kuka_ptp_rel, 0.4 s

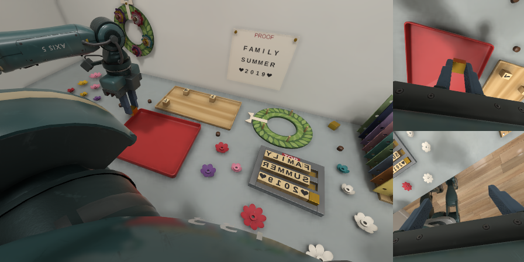R joints -5 131 38 112 -41 96 -139, 318 -269 1134, 0 0 -100, 0 -100 0, 110. L joints 72 108 -72 117 -85 89 -58, 274 500 896, -1 0 -100, 92 38 0, 23. Torso joints 307. Base. Head 42 46. Camera 89 54 1236, 52 47 -71, 67 -74 0

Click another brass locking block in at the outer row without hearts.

R: PTP_REL {A1 -0.01, A2 -0.07, A3 -0.04, A4 0.14, A5 -0.07, A6 -0.09, A7 0.05}
L: PTP_REL {A1 0.47, A2 -16.88, A3 3.43, A4 7.65, A5 -2.26, A6 4.90, A7 22.57}
L: GRIP(0.1)
